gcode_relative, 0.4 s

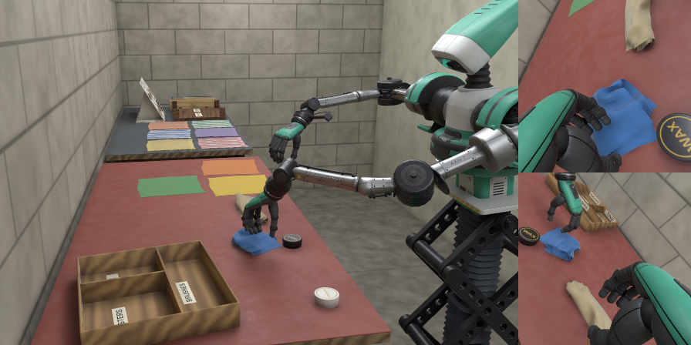R 490 -368 185, 15 10 -98, 80 57 18, 40, tips 15 19 124, 21 74 125, 4 75 125, -12 75 121, -28 77 109. L 621 -55 61, -4 6 -100, -58 81 7, 40, tips 15 -19 125, 21 -75 126, 4 -74 125, -13 -75 122, -28 -77 109. Base. Camera 868 1316 641, -16 -95 -28, -99 16 0

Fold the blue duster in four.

T1 G91 G1 X0.0 Y0.0 Z0.0 A0.0 B0.0 C0.0 S40.5
T2 G91 G1 X0.1 Y-0.5 Z-4.5 A0.0 B0.0 C0.0 S40.6
